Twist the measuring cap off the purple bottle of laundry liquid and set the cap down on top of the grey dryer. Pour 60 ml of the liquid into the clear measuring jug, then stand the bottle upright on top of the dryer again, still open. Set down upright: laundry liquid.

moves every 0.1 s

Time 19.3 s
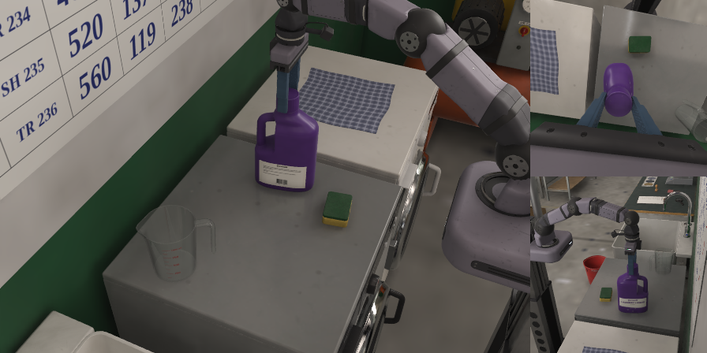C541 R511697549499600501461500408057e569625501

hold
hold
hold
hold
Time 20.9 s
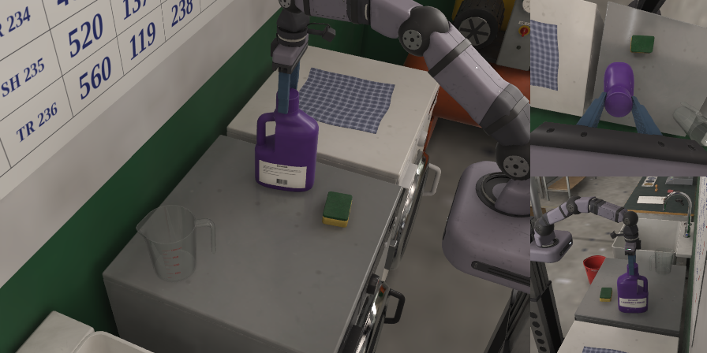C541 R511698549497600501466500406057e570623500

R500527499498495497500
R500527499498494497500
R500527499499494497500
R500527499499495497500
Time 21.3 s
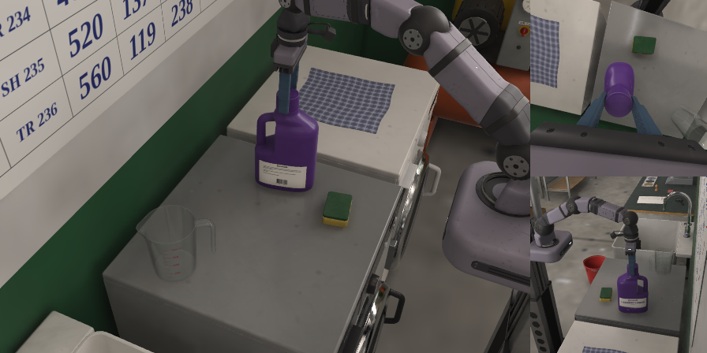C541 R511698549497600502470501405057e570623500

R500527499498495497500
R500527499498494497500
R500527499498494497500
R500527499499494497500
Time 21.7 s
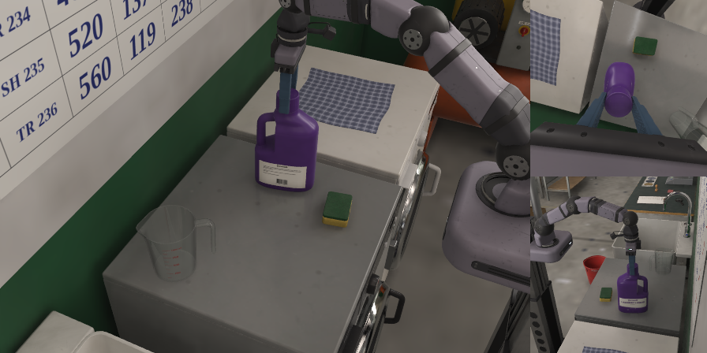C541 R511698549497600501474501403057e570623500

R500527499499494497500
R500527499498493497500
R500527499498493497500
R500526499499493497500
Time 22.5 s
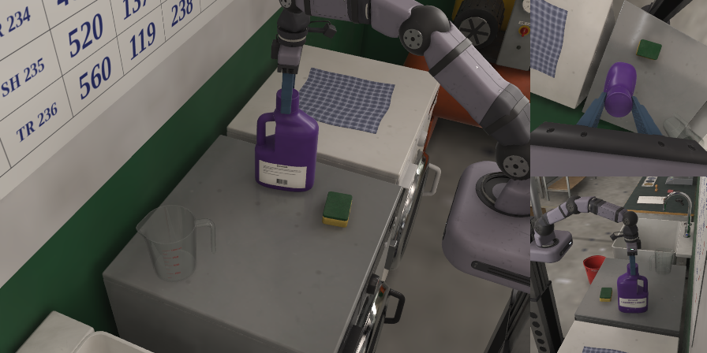C541 R511698549497600501486501401057e570623500

hold
hold
R500526499498493496500
R500526499499488496500
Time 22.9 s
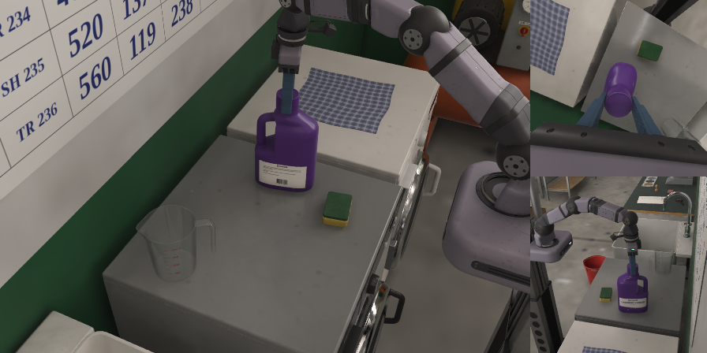C541 R511698549497600501491501400057e570623500

R500526499499483497500
R500526499499478497500
R500524499499473496500
R500521499500468496500
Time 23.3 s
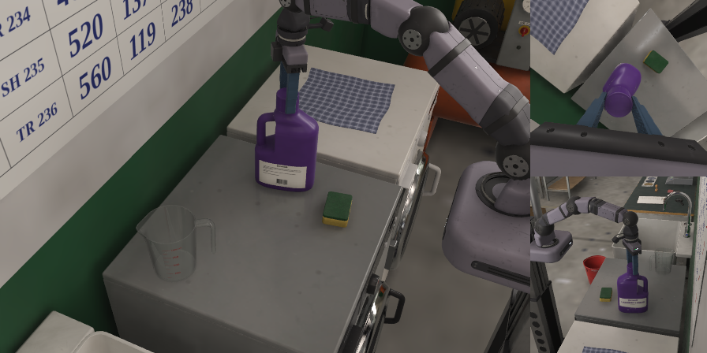C541 R511698549497600500525501403057e570623501

R500516499500459497500
R500511499501451497500
R500506500501448497500
R500502500502447498500
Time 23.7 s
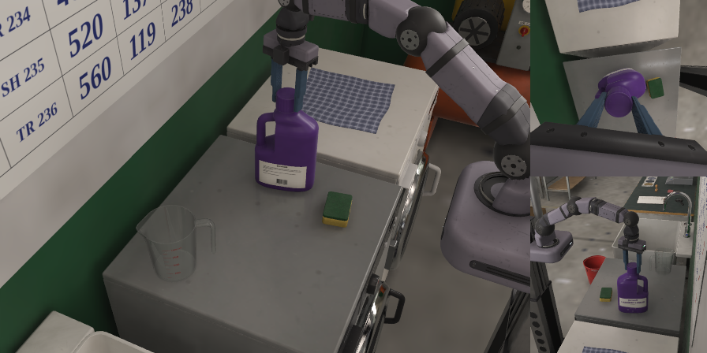C541 R511698549498600499583501444057e570624501

R500501500502447498500
R500500500502447499500
R500500501502447500500
R500500501502448500500
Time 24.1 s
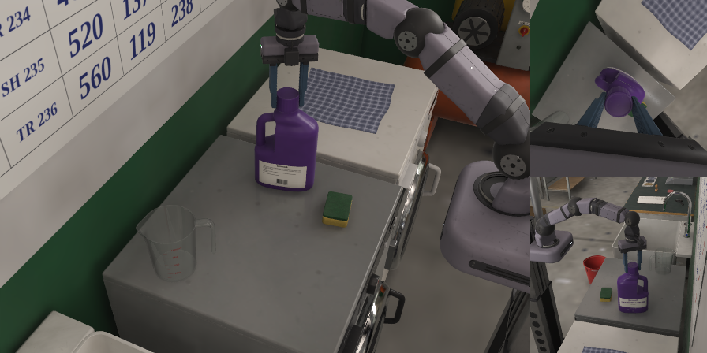C541 R511697549500600498598500521057e570624501

R500500501502449500500
R499500501502448501500
R499500501502447501500
R499500501501448502500
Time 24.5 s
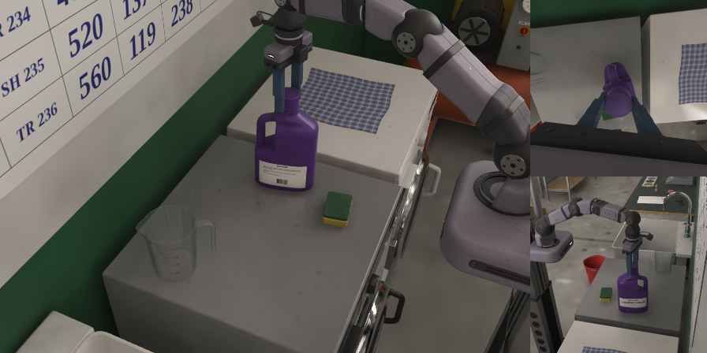C541 R511697549502600499554500584057e569625501

R499500501501448502500
R498500500501448502500
R498500500500448502500
R499500500500448503500
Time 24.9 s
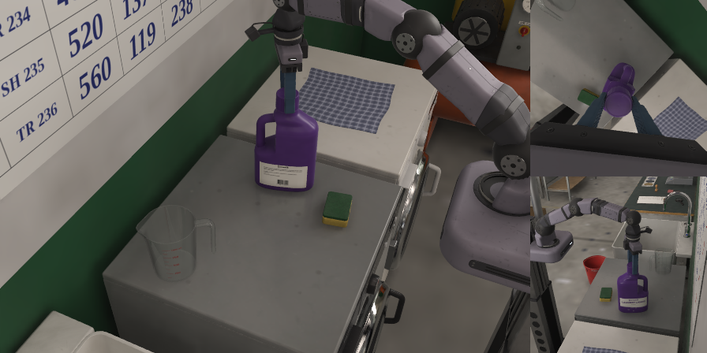C541 R511697548502600501469500595057e569624500

R499500501499448503500
R499500501499448502500
R499500501499448502500
R499500500498447502500
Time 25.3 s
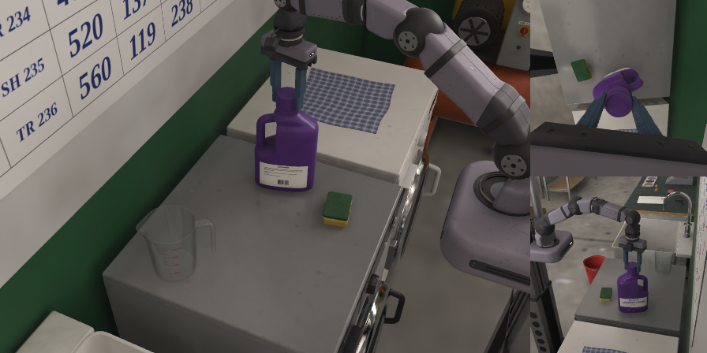C541 R511697549501600501415500553057e569624500

R499499500498448502500
R499498500498452501500
R499496499498470501500
R500496501500490501500
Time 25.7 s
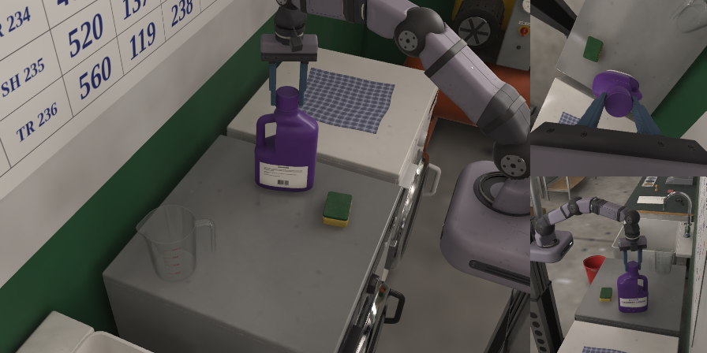C541 R511696549500600500400500500057e570624500

R500497501500498500500
hold
hold
hold
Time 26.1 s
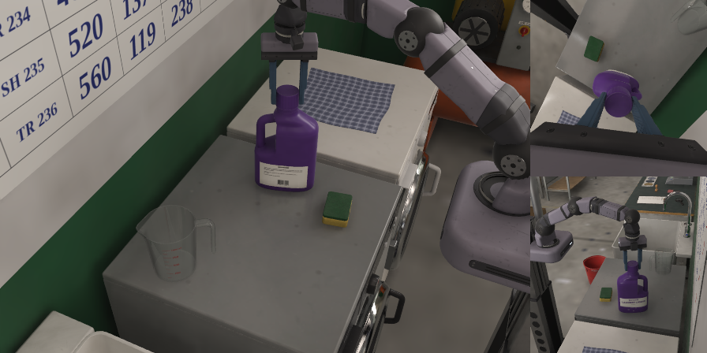C541 R511695549500600500400500499057e570624500

hold
R500500501
hold
hold
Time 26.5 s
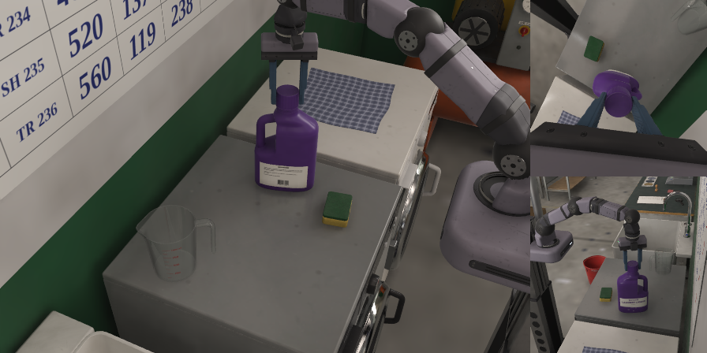C541 R511695549500600500400500499057e570624500

hold
hold
hold
hold
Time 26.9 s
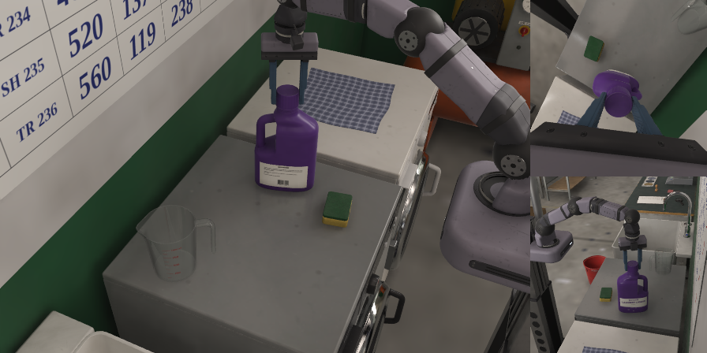C541 R511695549500600500400500499057e570624500

hold
hold
hold
hold
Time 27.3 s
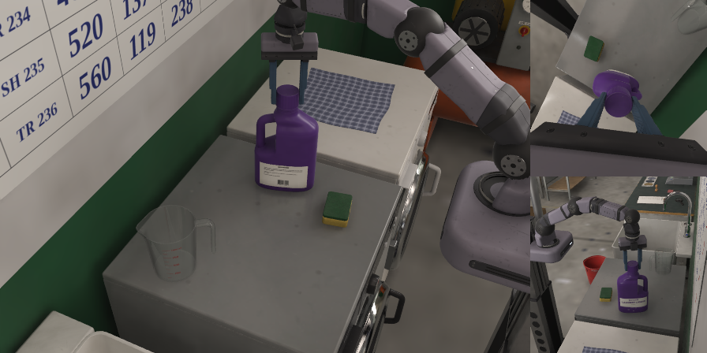C541 R511695549500600500400500499057e570624500

hold
hold
hold
hold
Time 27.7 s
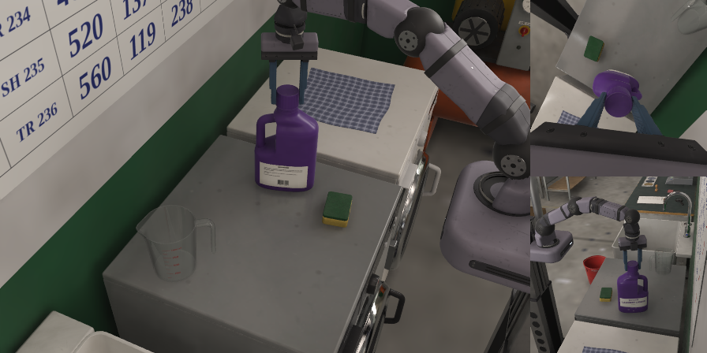C541 R511695549500600500400500499057e570624500

hold
hold
hold
hold
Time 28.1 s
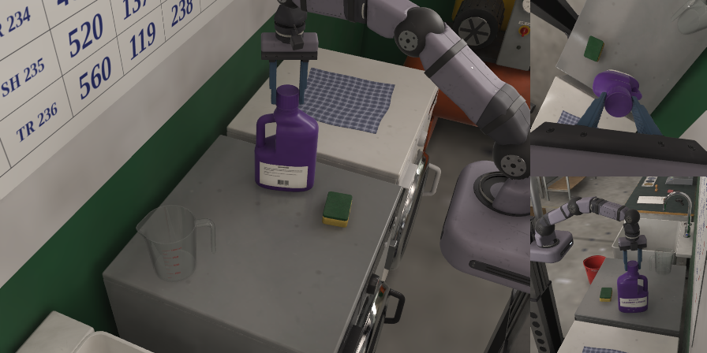C541 R511695549500600500400500499057e570624500

hold
hold
hold
R500491501
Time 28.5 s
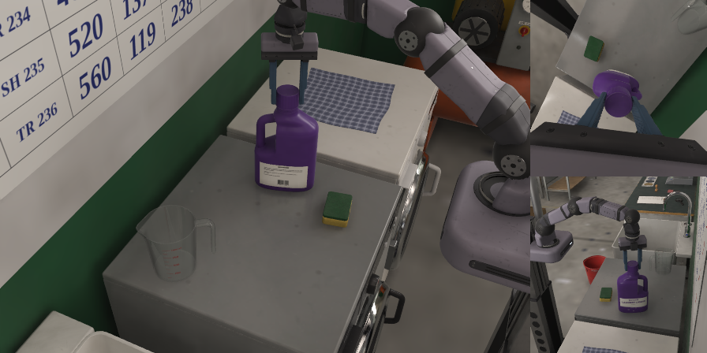C541 R511695549500600500400500499057e570624500

R500480500500501500500
R500474497500503500500
R500473491500507500500
R501483477500519500500
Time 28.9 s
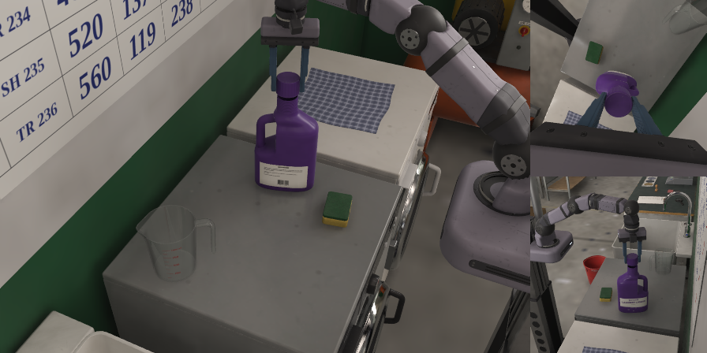C541 R511684546500600500400500509057e570623499

R503494464500530500500
R504502456500538500500
R504507452500543499500
R504516452499545499500
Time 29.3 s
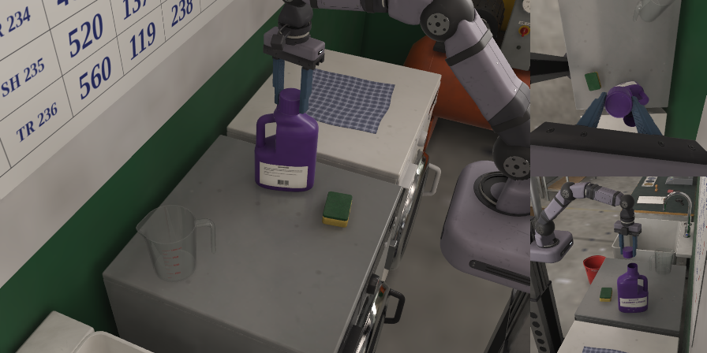C541 R512686526500600501423499563057e576609488

R503525455499544500500
R503534462499541500500
R503540469499537500500
R502545474500534500500
